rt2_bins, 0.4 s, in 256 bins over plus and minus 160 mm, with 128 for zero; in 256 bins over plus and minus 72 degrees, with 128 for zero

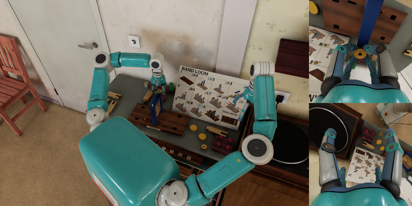R 524 -248 359, 0 0 -100, 1 100 0, 126, tips 0 -73 123, 72 0 123, 0 72 123, -72 0 123. L 449 249 208, -1 -1 -100, -99 12 1, 24, tips 0 18 123, 19 0 123, 0 -20 123, -19 0 123. Base. Camera -191 -486 1125, 44 54 -72, 72 -69 -8

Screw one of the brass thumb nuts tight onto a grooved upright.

0 128 128 128 128 128 128 0 128 128 128 128 128 128 128 128 128 128 128 128 129 129 128 127 128 71 237 128 128 128 128 128 128 128 128 128 128 128 128 128 128 128
